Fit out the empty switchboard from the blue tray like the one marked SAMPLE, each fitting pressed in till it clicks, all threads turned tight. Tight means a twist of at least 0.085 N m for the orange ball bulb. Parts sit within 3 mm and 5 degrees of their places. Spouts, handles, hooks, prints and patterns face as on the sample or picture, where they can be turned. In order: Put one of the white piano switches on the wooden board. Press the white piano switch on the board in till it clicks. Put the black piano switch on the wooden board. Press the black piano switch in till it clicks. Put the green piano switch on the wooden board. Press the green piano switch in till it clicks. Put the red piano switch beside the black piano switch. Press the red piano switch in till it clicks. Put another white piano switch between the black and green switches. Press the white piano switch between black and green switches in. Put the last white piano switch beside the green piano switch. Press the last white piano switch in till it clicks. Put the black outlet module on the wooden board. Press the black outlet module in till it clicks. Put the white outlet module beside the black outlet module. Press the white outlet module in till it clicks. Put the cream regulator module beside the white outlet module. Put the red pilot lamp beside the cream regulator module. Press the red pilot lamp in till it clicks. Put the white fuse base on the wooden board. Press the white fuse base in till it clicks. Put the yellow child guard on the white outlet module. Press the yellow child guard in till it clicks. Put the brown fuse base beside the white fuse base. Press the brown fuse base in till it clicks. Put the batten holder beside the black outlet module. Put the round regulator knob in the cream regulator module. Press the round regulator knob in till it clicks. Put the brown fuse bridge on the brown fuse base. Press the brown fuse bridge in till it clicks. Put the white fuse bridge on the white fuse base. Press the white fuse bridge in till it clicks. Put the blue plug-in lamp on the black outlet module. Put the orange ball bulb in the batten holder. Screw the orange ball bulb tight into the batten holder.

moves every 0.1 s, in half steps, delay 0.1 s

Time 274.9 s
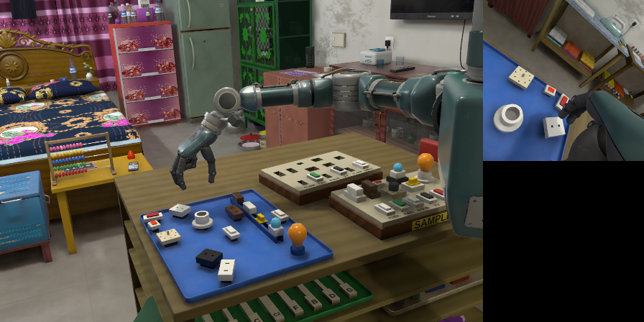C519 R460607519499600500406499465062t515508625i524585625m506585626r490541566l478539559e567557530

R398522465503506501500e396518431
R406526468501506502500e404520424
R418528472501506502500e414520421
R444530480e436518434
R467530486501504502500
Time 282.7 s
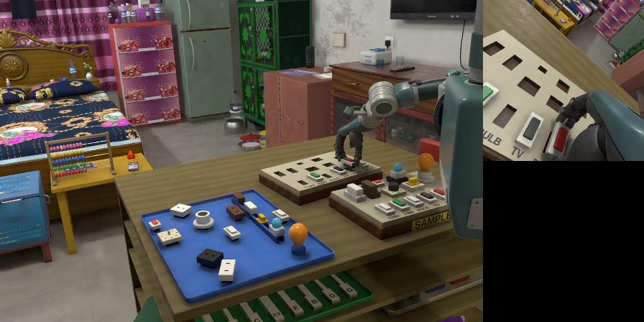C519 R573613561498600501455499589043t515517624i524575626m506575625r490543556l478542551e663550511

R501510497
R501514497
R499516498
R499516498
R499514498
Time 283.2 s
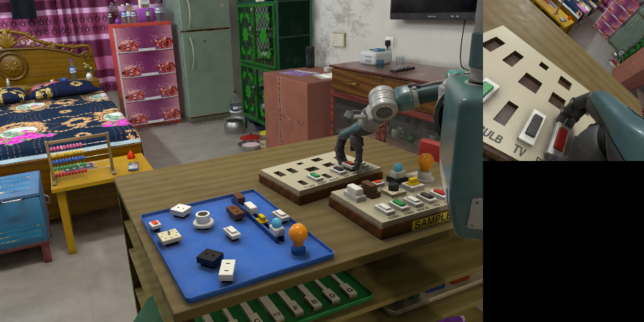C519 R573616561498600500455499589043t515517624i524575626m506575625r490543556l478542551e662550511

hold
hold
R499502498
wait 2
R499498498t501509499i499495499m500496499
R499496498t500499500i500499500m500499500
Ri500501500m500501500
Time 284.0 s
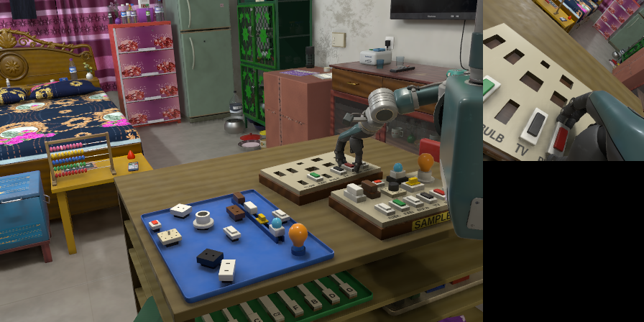C519 R573618561498600500455499589044t515516625i524575626m506575625r490543556l478542551e662550512

R499496498t500499500i500502500m500502500
Rt500499500i500503500m500503500
R499494498t500498500i500503500m500503500
R499484503t500493500i500509500m500508500r500498503l500499503
R496474508499500498500t500494500r500499503
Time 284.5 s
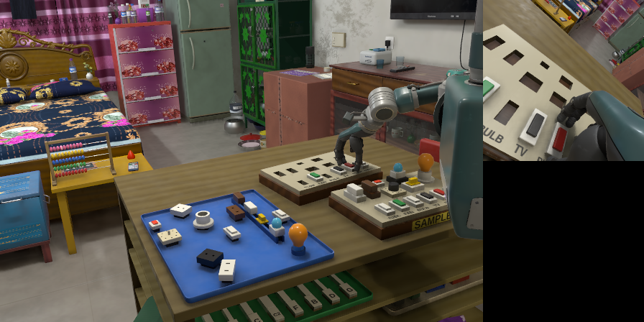C519 R573617561498600500455499589050t515513625i524578626m506579625r490543556l478542551e662550512

R489476528t500496500i500505500r500498507l501498506
R482486543501500497500r500500504l500499503
R482498543501502497500r500499503
R488506530501502497500r500500502l500500502
R494518513
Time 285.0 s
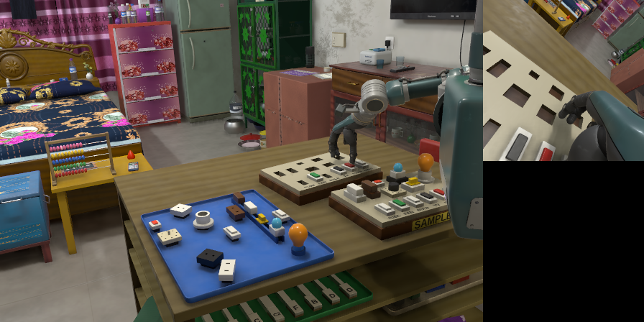C519 R570613569500600500456500590062t515508625i524585626m506585625r490541562l478540556e658549515

R499528503r500500502e494506506
R503538497t501502500r500500502l500500502e497508503
R504548499t501503500
R506548498t502504500r500499501l501500501
Rt503504501r500499501
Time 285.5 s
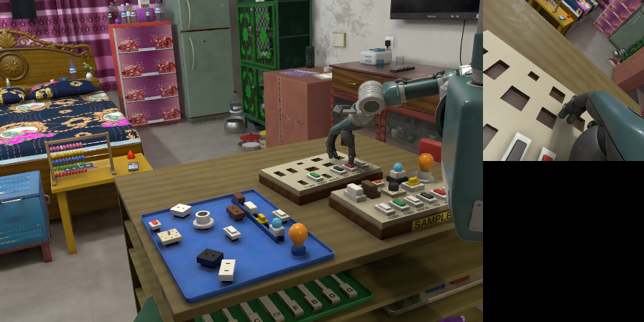C519 R569615570499600499456501590064t512506623i524585626m506585625r490541565l478540559e656550518

Rt504504501
Rt505504502
Rt505505502l500499501
R506520500t506505502
R506478498t506506502
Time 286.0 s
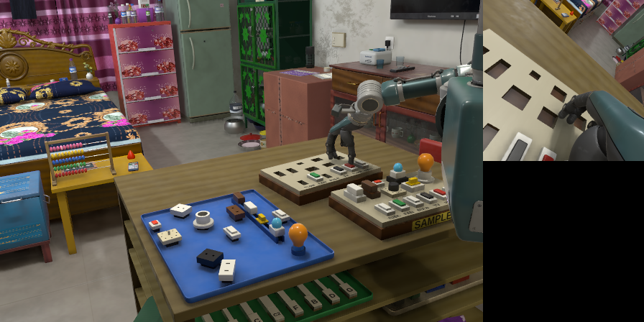C519 R569615570500600496455504589064t512506624i524585626m506585625r490540566l479539560e655550518

R494452489t506506502
R472444470t502502500
R450460444507498502500t498498499
R432478429e467506527
R423488422t497497499e454508536
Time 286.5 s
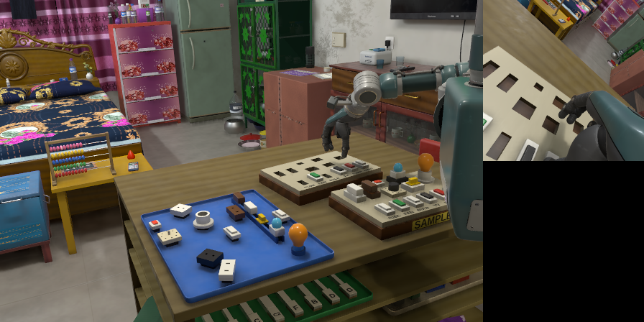C519 R563606564500600501456499590059t517511625i524585626m506585625r490540566l479539560e655550518

R419494419e443508542
R419498417t499499500
R419500417
R419500417
R419500417
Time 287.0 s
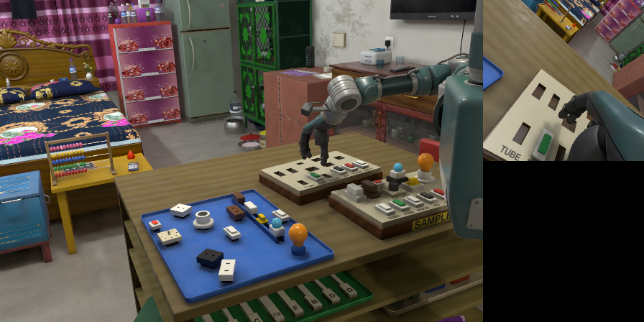C519 R543605544500600501456499590062t515508624i524585626m506585625r490540566l479539560e639551528

R421504416
R421504416501498502500
R421504416
R421506416e380506514
R421508418e376502505
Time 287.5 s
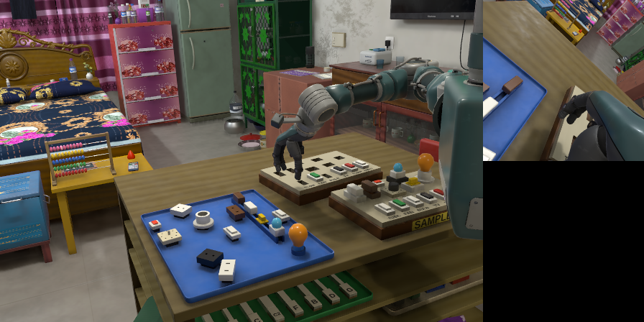C519 R522606523499600501455498589062t515508624i524585626m506585625r490540566l479539560e612553537

R421508418
R423510417
R423512417
R423514417
R423518417
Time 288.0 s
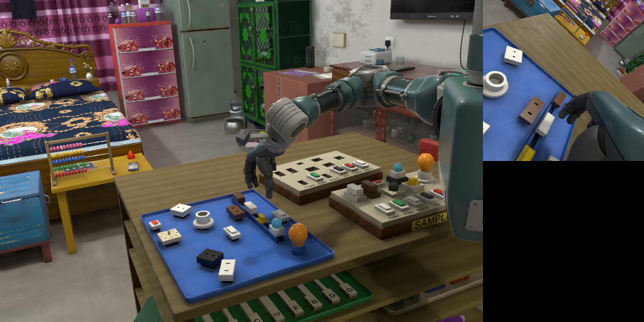C519 R502609503499600501455499589062t515508624i524585626m506585625r490540566l479539560e580555535

R427524422e398512454
R434526430
R448528444500498500500
R465530462
R482524479
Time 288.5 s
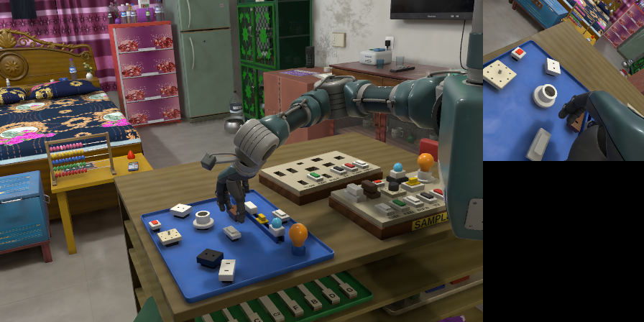C519 R485615486500600501454499589062t515508624i524585626m506585625r490540566l479539560e555559524

R495516491
hold
hold
hold
R501500497
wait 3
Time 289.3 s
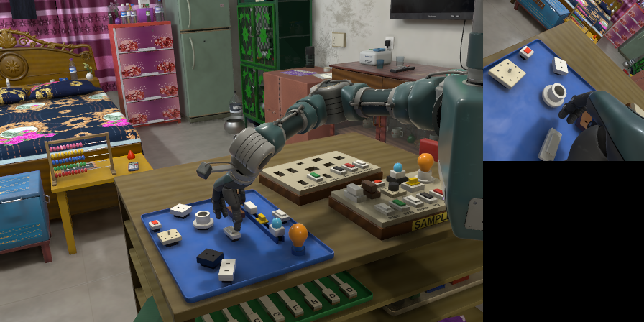C519 R484618485500600501454499589062t515508624i524585626m506585625r490540566l479539560e552561521

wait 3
R506514498500502500500
R508530499
R508538499
R504532499t500503500i500498500m501497500
Rt500505500i500496500m501495500
Rt500505500i500496500
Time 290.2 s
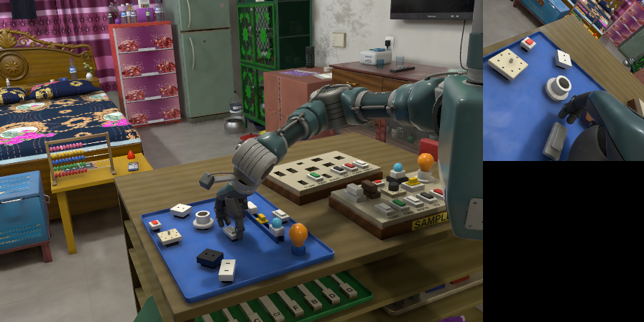C519 R485625485500600501455499589061t515509624i524585626m506585625r490540566l479539560e553565521

Rt500505500i500495500m500495500
Rt500504500i500495500m500495500
R501498497t500504500i500495500m500495500
Rt500504500i500495500m500495500
Rt500499500i500494500m499500500
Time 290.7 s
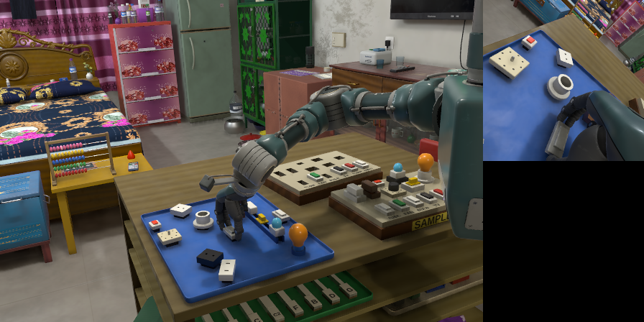C519 R485625485500600501455499589047t515515624i524577626m507577625r490540566l479539560e553565521

Rt500503500i499498500m500499500
R501498497t501511499i499496499m500496499r500500498l500501498
R502490499t501519497i499494498m500493498r500500497l501500497
R504474501t501518497i499492498m500492498
R517460513t501518497i499490499m499491498r500500497l501501497e519478517
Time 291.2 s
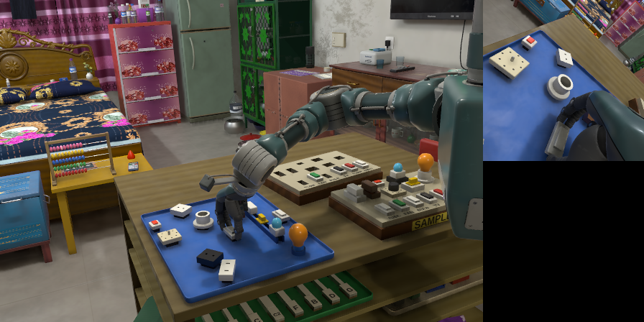C519 R485625485500600501455499589045t515516625i524576626m507576625r490540565l479539559e553565521

R536454529498500501500i499490499r500500497l501500497e544470533
R554456550e570470545
R567460563m500491498r500500497l500500498e588472549
R576466568
R578472569r500500497l500500498
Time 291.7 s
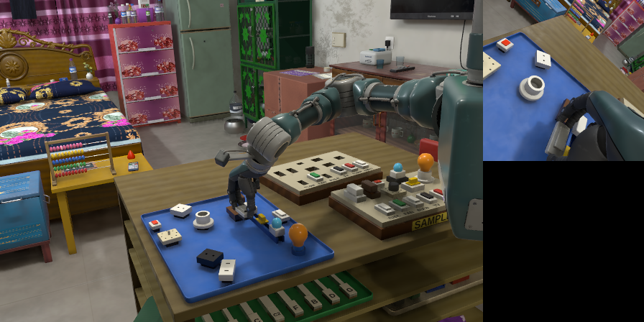C519 R494615494499600500455500589043t515517624i524575626m506575625r491540561l479539555e565558529

R579478571
R577480572r499501498l500501498
R577482572501498502500
R579486571
R580488573502500499500r500501499l500501499
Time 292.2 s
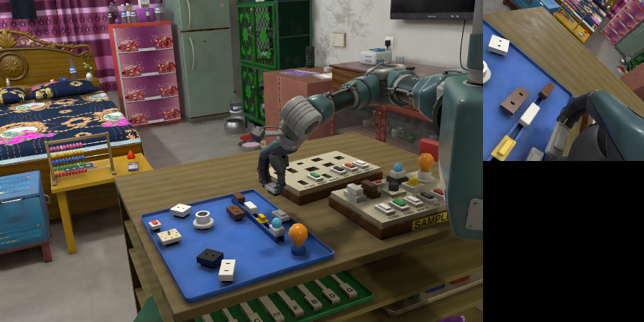C519 R514609513499600500454499589043t515517624i524575626m506575625r490540557l479540552e595555537

R580490573
R578492574
R580496573500498500500r500502499l500501500
R580498573
R582502572
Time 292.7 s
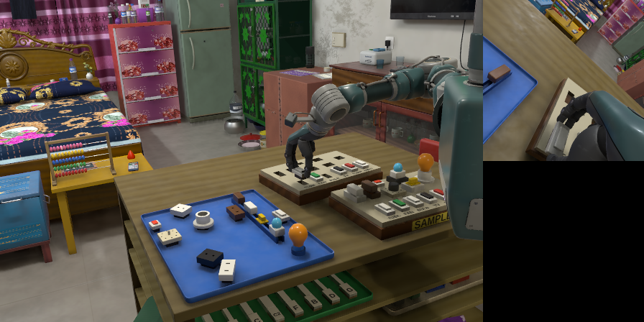C519 R534607532499600501454499589043t515517624i524575626m506575625r490542556l478541551e626552534

R576508568e593494458
R567514563e577500459
R552520549
R537526531
R519522517501500502500
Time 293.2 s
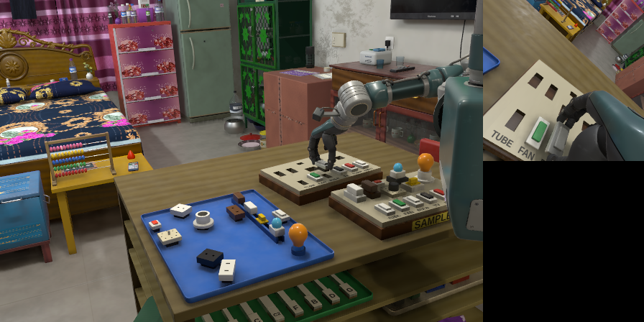C519 R552610549499600501454499589043t515517624i524575626m506575625r490543556l478542551e647551524

R506514506
hold
R501502497
hold
hold
